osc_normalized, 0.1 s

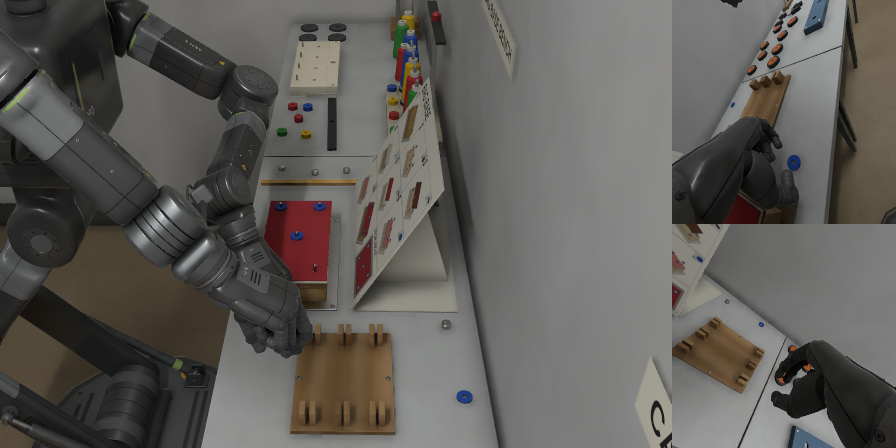R 410 -448 193, 0 0 -100, 100 0 0, 18, tips 15 30 125, 24 63 125, 6 63 125, -10 40 66, -22 39 59. L 353 -219 19, 0 0 -100, -64 76 0, 20, tips 16 -23 106, 17 -72 107, 7 -44 74, -10 -40 66, -21 -39 60. Base. Camera 525 -1117 862, -4 81 -58, 100 3 -2

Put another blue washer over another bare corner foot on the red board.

[0.000, 0.000, 0.000, 0.000, 0.000, 0.000, 0.62, 0.000, 0.000, 0.000, 0.000, 0.000, 0.000, 0.000, 0.000, 0.000, 0.000, 0.000, 0.000, 0.000, 0.000, 0.000, -0.003, 0.000, -0.039, 0.000, 0.000, 0.000, 0.58, 0.000, 0.000, 0.000, 0.000, 0.000, 0.000, 0.000, 0.000, 0.000, 0.000, 0.000, 0.000, 0.000, 0.000, 0.000, 0.000, 0.000, 0.000]
